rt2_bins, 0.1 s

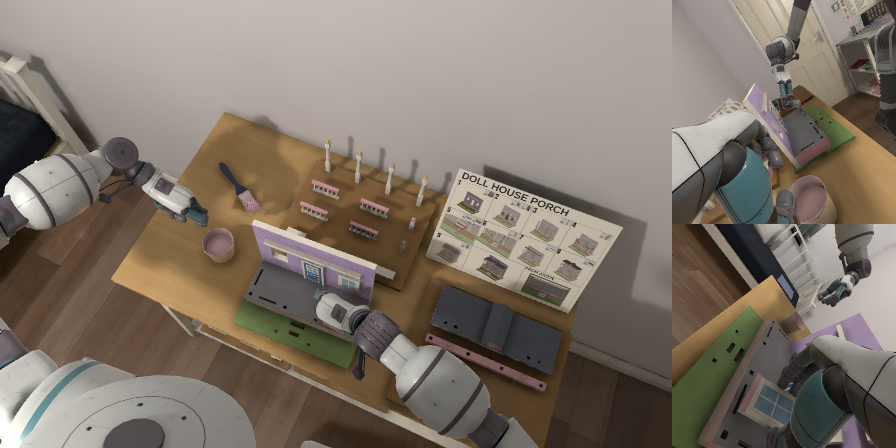R 476 -85 129, 41 -4 -91, 17 98 4, 54, tips 22 20 153, 33 94 155, 9 94 154. L 564 361 174, -1 -26 -97, 5 96 -26, 19, tips 24 -30 133, 26 -86 135, 9 -54 93. Base. Camera 79 -208 1441, 42 15 -89, 32 -95 0

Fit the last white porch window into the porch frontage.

0 130 147 129 126 114 129 172 128 128 128 128 128 128 128 128 128 128 128 128 128 128 128 213 128 128 128 128 128 128 128 128 128 128 128 128
